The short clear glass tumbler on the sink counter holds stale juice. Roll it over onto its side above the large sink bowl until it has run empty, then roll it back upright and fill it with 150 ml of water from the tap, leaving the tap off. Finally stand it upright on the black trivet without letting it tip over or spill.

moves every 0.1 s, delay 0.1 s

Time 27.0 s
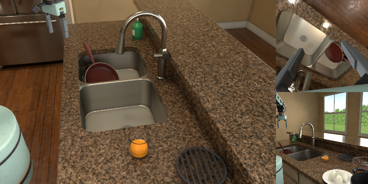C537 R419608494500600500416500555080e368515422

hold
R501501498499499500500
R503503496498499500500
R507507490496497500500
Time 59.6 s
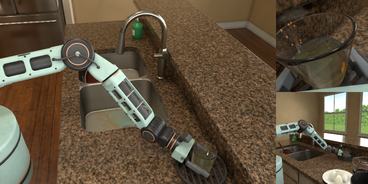C537 R567680382583526451450500414074e451601437

hold
R499499500
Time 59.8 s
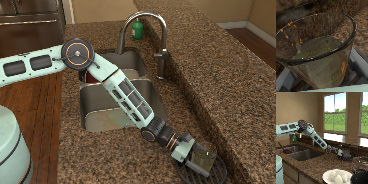C537 R567680382583526451450500414074e451601437

R499500499500500500514
hold
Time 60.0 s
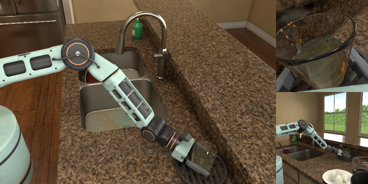C537 R567680383583526451450500414074e451601437

hold
hold
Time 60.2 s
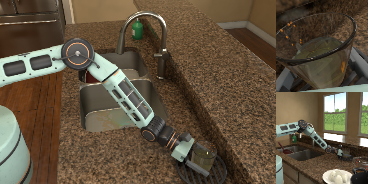C537 R567680383583526452450500414074e451601437

R500500500
hold
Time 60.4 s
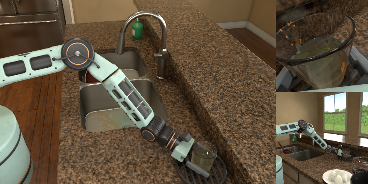C537 R567680383583526452450500414080e451601437

hold
hold
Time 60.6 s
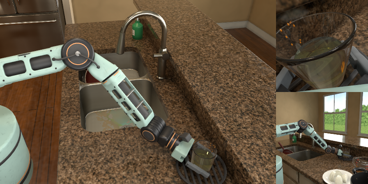C537 R567680383583526451450500414080e451601437

R497499501
R494499503
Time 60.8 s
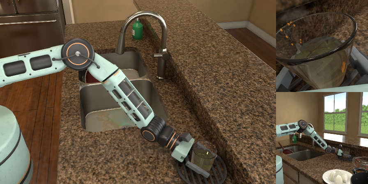C537 R567680383583526451450500414080e451601437

R488499507
R482498510
